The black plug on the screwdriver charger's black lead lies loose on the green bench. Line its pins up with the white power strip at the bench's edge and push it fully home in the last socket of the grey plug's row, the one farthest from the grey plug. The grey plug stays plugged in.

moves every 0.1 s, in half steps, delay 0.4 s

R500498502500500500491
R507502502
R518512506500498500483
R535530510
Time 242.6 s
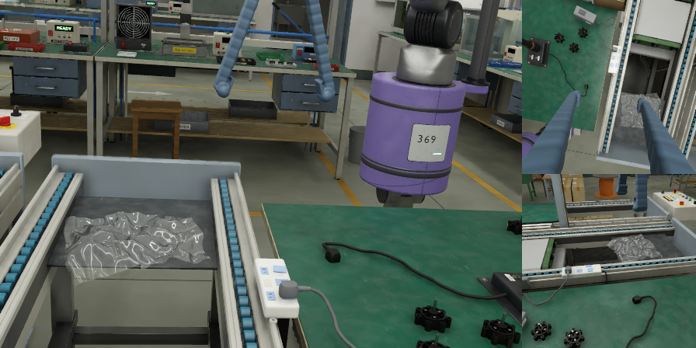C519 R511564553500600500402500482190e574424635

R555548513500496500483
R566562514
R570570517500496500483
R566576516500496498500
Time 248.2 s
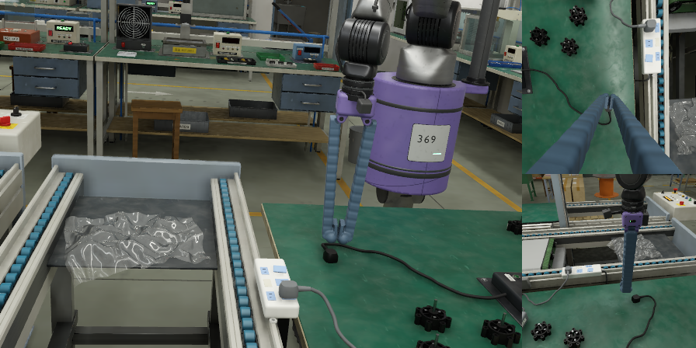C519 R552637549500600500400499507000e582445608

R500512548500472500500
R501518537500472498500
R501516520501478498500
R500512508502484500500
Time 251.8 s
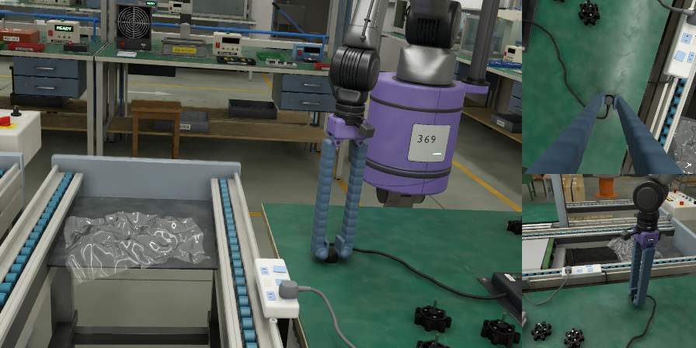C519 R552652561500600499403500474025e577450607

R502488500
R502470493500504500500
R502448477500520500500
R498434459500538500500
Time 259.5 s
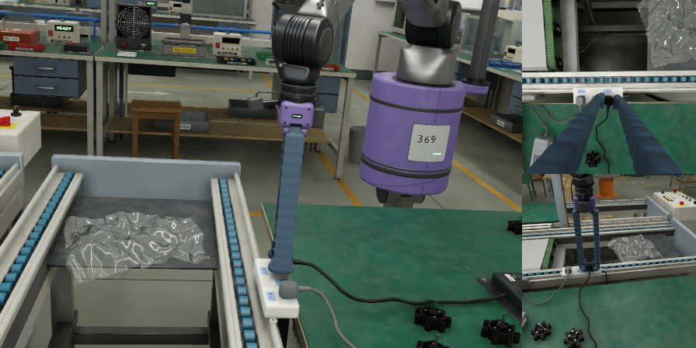C519 R519636511500600500502500600028e567480596

R500530502
R500538502
R500540502
hold
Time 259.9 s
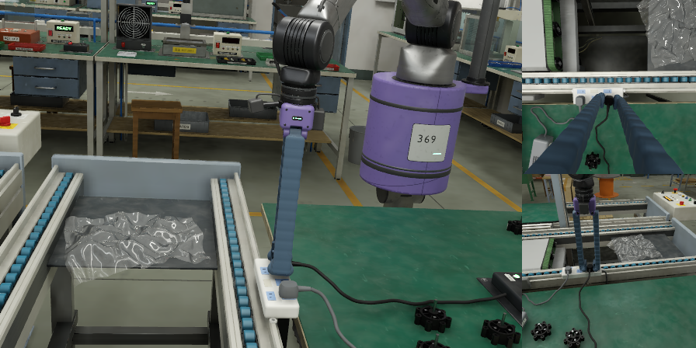C519 R519636511500600499502501600028e567481595

hold
hold
R502522501
R502506501
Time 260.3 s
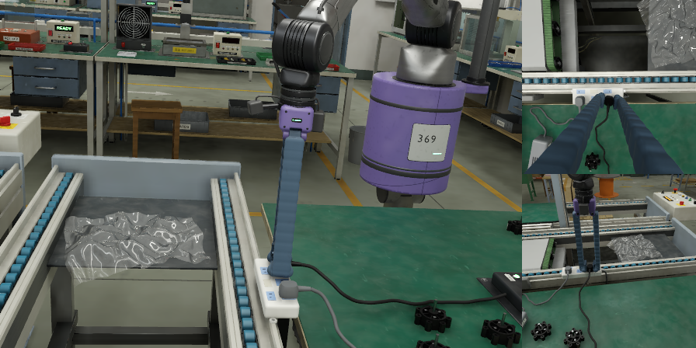C519 R519637511500600500502500600028e567483595

R502498501
R502494501
R502492501
hold
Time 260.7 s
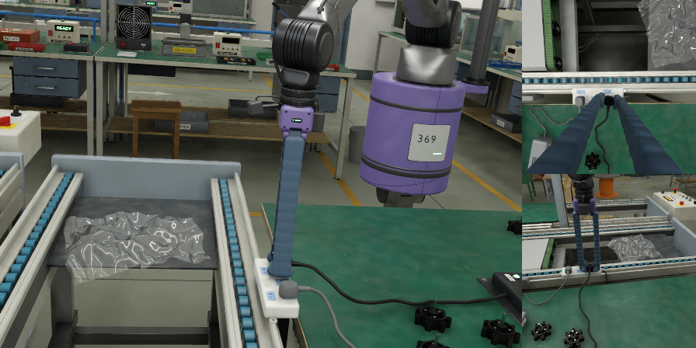C519 R519637511500600500502500600028e567482595

hold
R502494501500498498528
R502496501500498498534
R499494502
R499490502500502500514
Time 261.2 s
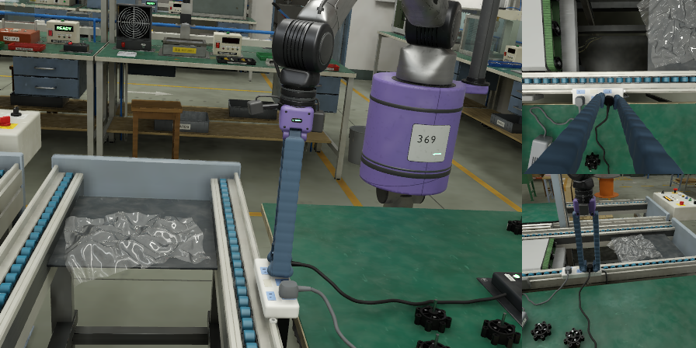C519 R519637511500600500502500600028e567481595

R500480502
R500466502500500500509
R502442508
R505422513500500500505
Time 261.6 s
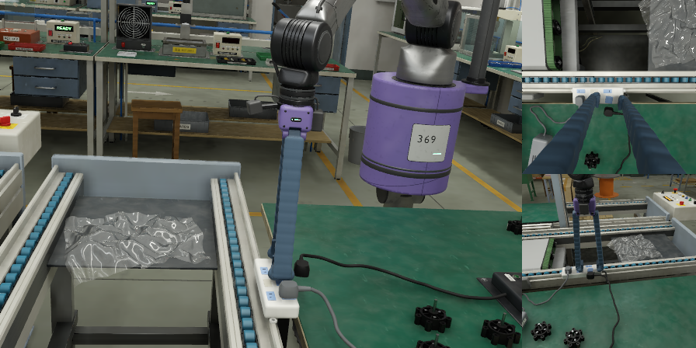C519 R519637511500600500501500600066e567481595

R509414520
R512418524
R510438522
R508462516
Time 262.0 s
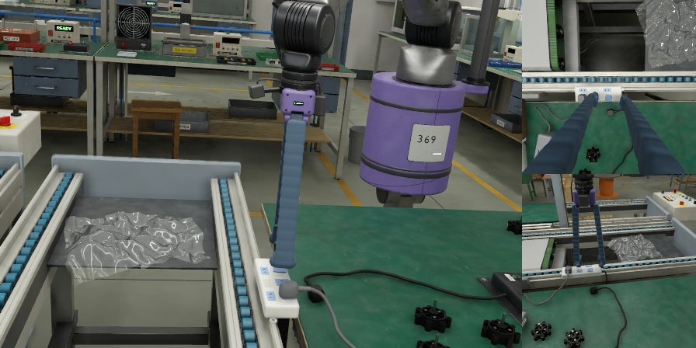C519 R520628512500600500502500600079e568476597

R504484509
R501494504
hold
hold
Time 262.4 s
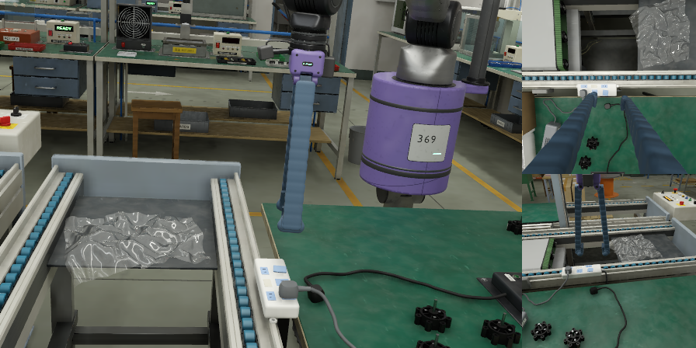C519 R522612516500600499502501600080e571462602

R509498502500480500497
R521500501500458500491
R539502498498440500500
R553510497500426500495
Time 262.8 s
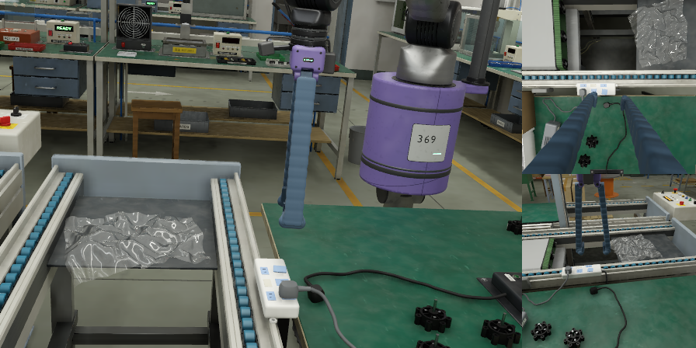C519 R522612516500600500502500600080e571461603

R555532498500420502500
R551556499500416500494
R537570499500418500500
R523572500500418500495
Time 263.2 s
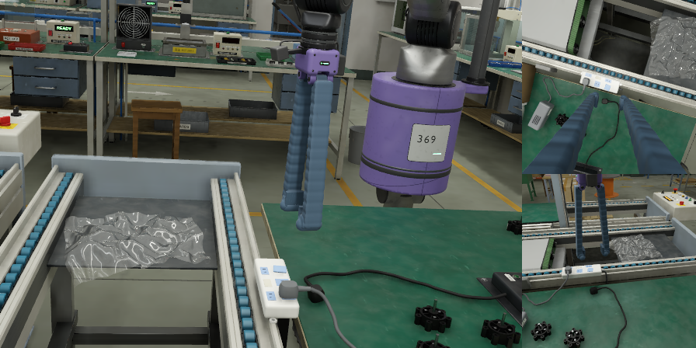C519 R529613516500600499467501594067e574459603

R513570501500418498500
R506562500500420498497
R502550500498420500500
R502540501498420500500
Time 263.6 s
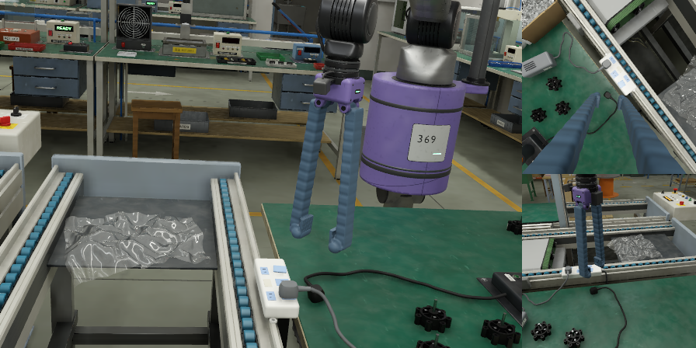C519 R538626515500600500417499556056e579461599

R502526501498432500500
R499516502498452500500
R500504502498474500500
hold
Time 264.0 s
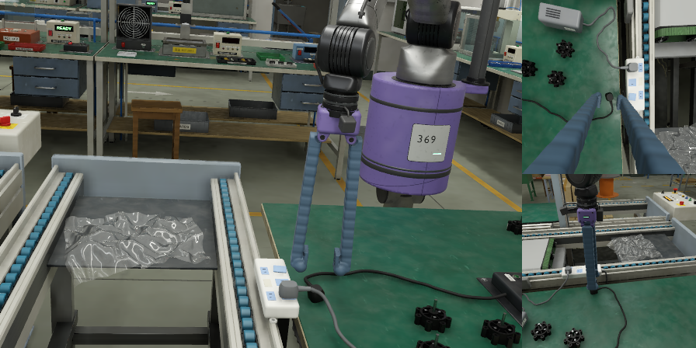C519 R540639515500600501400500498052e578469595

hold
R500496502500500500500
R499500502500500500497
R498510500
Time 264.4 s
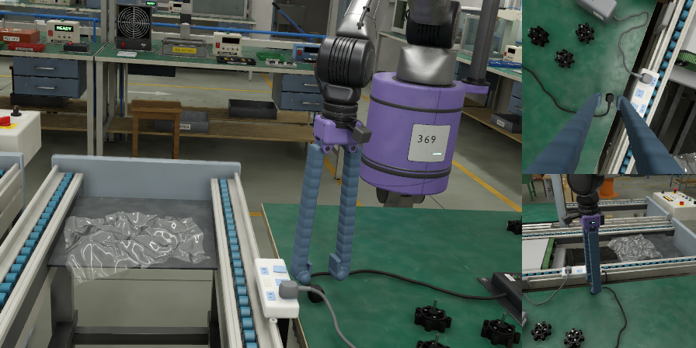C519 R540643515500600500406500467052e577472594

R498520500500500500496
R500528500
R500532500
R498530500
R498524500
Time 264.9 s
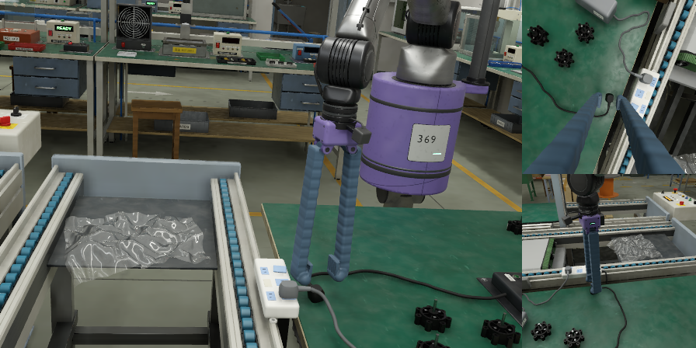C519 R540644515500600500406500467049e577473594

R500514502
R500508502500500500497
hold
hold
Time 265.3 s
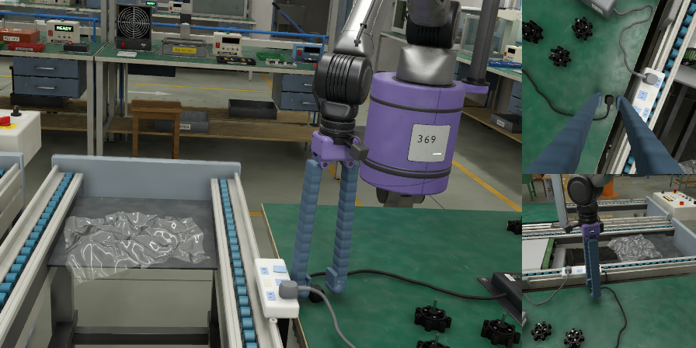C519 R540651515500600500406500467048e576478592

hold
R500496502500500500460
R500496500500500500460
R500496500500500500470
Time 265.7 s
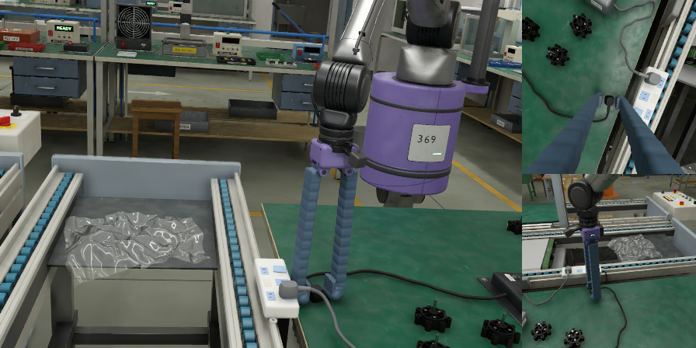C519 R540654515500600500406500467045e576480591

hold
hold
hold
R500490502
